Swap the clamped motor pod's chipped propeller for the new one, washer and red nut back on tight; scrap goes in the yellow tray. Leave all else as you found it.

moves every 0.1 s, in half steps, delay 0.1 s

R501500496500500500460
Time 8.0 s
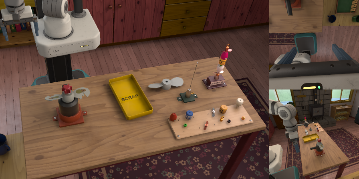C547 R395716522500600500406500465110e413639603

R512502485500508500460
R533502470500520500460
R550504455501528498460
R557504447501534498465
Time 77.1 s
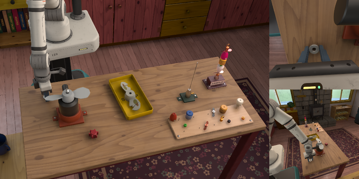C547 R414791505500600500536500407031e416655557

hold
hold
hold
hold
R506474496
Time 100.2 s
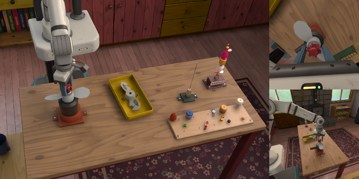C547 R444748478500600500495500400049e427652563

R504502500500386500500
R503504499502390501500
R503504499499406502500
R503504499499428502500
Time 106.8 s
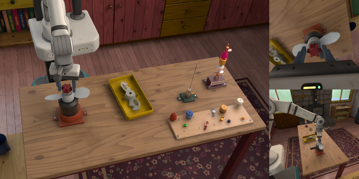C547 R444748479501600500401501483049e427652562

R503502499499388502500
R504502500501388503500
R503504499499386502500
R503504499499386502500
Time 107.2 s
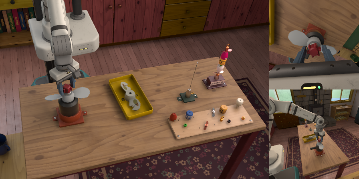C547 R444748479500600500446500416049e427652562

R503502499500386500500
R504502500500386500500
R503504499499388502500
R503504499499388502500
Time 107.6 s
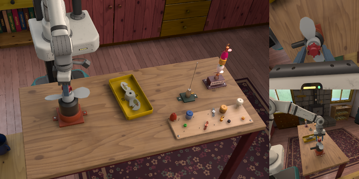C547 R444748479501600500526500404049e427652563

R503504499499398502500
R503504499499416502500
R503502499500444500500
R504502500500474500500
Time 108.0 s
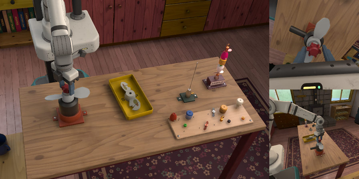C547 R444748479500600500581500442049e427652563

R503504499
hold
R503504499502502501460
R503504499502502501460
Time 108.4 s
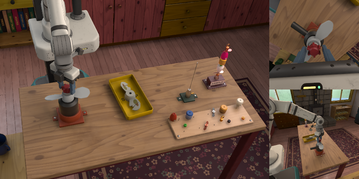C547 R444748479500600500585500447049e427652562

R503504497500500500460
R503502499500500500460
R505502498500500500490
R505502498500500500490
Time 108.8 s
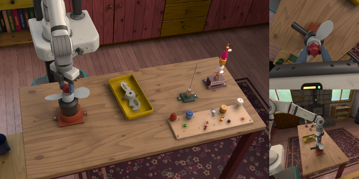C547 R444748479500600501585500447038e427652562

R505502498500524500490
R505502498500566500500
R505502498500598500500
R505502498500610500500
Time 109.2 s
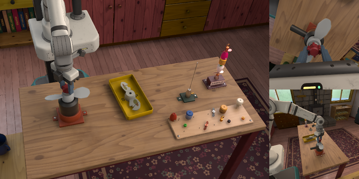C547 R444748479500600500564500424038e427652562

R505502498500612500500
R505502498500610500500
R505502498501610498500
R505502498499612497500
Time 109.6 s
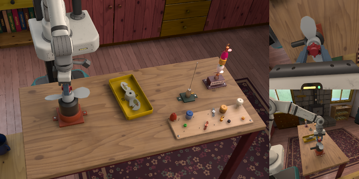C547 R444748479500600500490500401038e427652562

R505502498498612499500
R505502498499610497500
R505502498499610497500
R505502498499610497500
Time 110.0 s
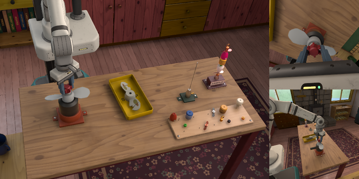C547 R444748479500600501421500439038e427652562

R505502498499610497500
R503502497499610497500
R503502497499610497500
R503502497498610499500
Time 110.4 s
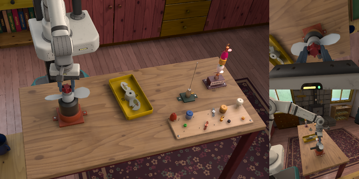C547 R444748479500600501401499515038e427652562

R503502497498610499500
R503502497499610497500
R503502497498610499500
R503502497498610499500
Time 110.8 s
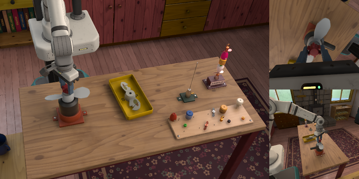C547 R444748479500600501443499582038e427652562

R503502497498610499500
R503502497498610499500
R503502497498608499500
R503502497498608499500
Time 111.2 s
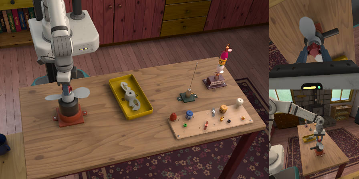C547 R444748479500600501519499598038e427652562

R503502497498610499500
R503502497498610499500
R503502497498586499500
R503502497498544499500
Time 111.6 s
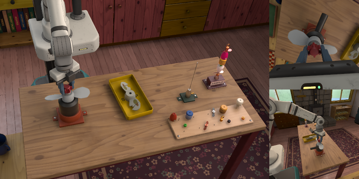C547 R444748479500600501583499556038e427652562

hold
hold
R503502497498498499511
hold
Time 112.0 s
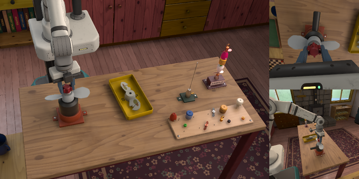C547 R444748479500600501589500546038e427652562

hold
hold
R504504501499492502500
R504504500499454502500
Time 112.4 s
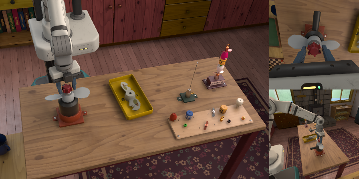C547 R444748478500600500588500547049e427652562

R503504499500412500500
R503504499502392501500
R503504499499388502500
R504504500499386502500
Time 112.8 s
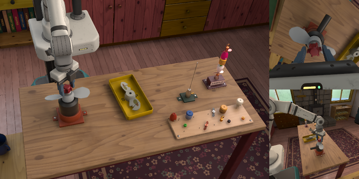C547 R444748479500600500544500590049e427652562

R503502499499386502500
R503504499502386501500
R503504499502386501500
R503504499500388500500
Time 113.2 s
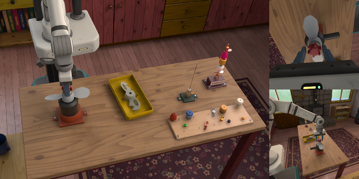C547 R444748479500600500462500593049e427652562

R503502499499388502500
R503502499499386502500
R504504500500386500500
R503504499500388500500
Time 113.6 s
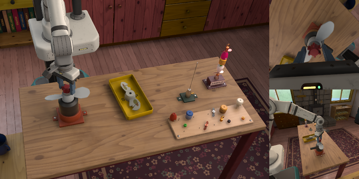C547 R444748479500600500406500534049e427652562

R503504499499388502500
R503504499499386502500
R503504499499386502500
R503502499499386502500
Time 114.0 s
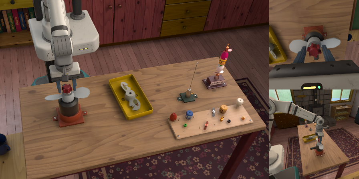C547 R444748479500600500411500454049e427652562

R503502499499386502500
R504504500501386503500
R503504499502388501500
R503504499500388500500
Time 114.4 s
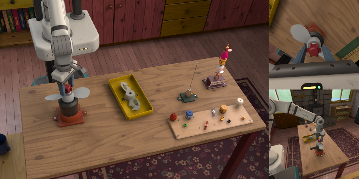C547 R444748479500600500475500403049e427652562

R503502499499386502500
R504502500499386502500
R505504498500390500500
R503504499500408500500
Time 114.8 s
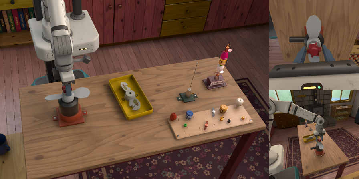C547 R444748479500600500554500416049e427652562

R503504499499430502500
R503504499499460502500
R503504499500486500500
hold
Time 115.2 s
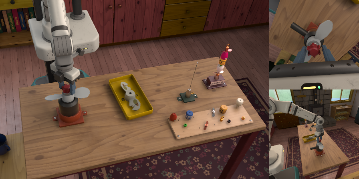C547 R444748479500600500585500447049e427652562

R503502499500500500460
R503502499500500500460
R503504499500500500460
R503504499500500500460
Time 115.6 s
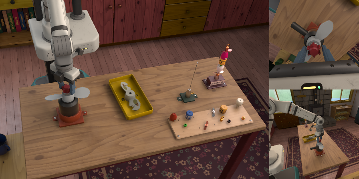C547 R444748479500600500585500447039e427652562

R505504498500500500490
R505504498500500500490
R505504498500508500490
R505504498500546500500
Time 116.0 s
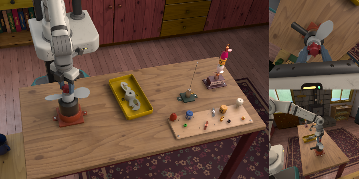C547 R444748479500600500584500446038e427652562

R505504498500586500500
R505504498500608500500
R505504498501612498500
R505504498501612498500
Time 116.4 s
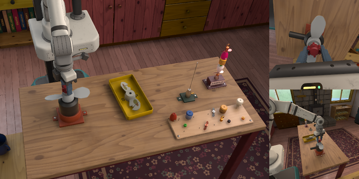C547 R444748479500600500538500407038e427652562

R505504498501612498500
R505504498501612498500
R505504498501612498500
R505504498499612497500
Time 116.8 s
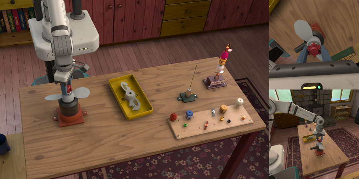C547 R444748479499600500459500409038e427652562

R505504498499612497500
R505504498499612497500
R505504498499612497500
R505504498499612497500
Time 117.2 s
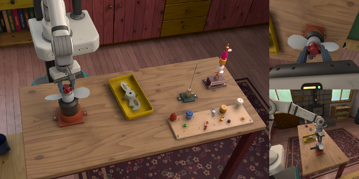C547 R444748479499600501405499468038e427652562

R503504497499612497500
R503504497499610497500
R503504497498610499500
R503504497498610499500
